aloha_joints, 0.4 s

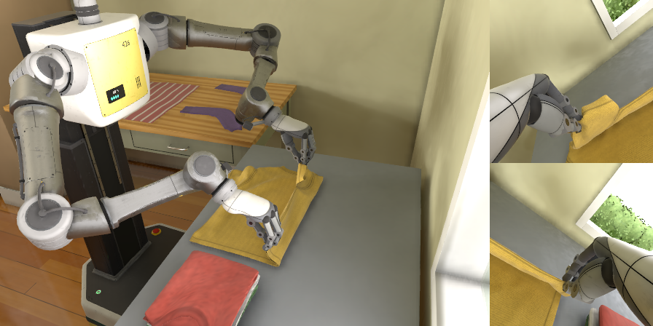R joints 35 46 -50 108 10 -67 66, 696 -221 70, 24 0 -97, 97 1 24, 0, tips 18 46 133, 25 59 135, 6 58 135, -11 54 131. L joints 70 47 -94 113 13 -73 106, 680 96 107, 29 0 -96, -96 0 -29, 0, tips 17 -40 136, 25 -54 136, 6 -54 137, -11 -51 132. Torso joints 702. Base. Camera 964 -834 700, -39 76 -53, 90 43 -5
[1.230, 0.823, -1.641, 1.975, 0.220, -1.266, 1.849, 0.00, 0.017, -0.040, 0.136, 0.025, -0.054, 0.136, 0.006, -0.054, 0.137, -0.011, -0.051, 0.132, 0.612, 0.801, -0.875, 1.889, 0.179, -1.161, 1.148, 0.00, 0.018, 0.046, 0.133, 0.025, 0.059, 0.135, 0.006, 0.058, 0.135, -0.011, 0.054, 0.131, 0.702, 0.000, 0.000, 0.000]

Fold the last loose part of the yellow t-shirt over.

[1.141, 0.810, -1.672, 2.024, 0.017, -1.358, 1.918, 0.00, 0.020, -0.062, 0.128, 0.022, -0.043, 0.132, 0.006, -0.047, 0.133, -0.011, -0.051, 0.132, 0.526, 0.795, -0.870, 1.923, 0.017, -1.117, 1.199, 0.00, 0.019, 0.056, 0.129, 0.023, 0.051, 0.132, 0.006, 0.056, 0.133, -0.011, 0.054, 0.131, 0.703, 0.000, 0.000, 0.000]
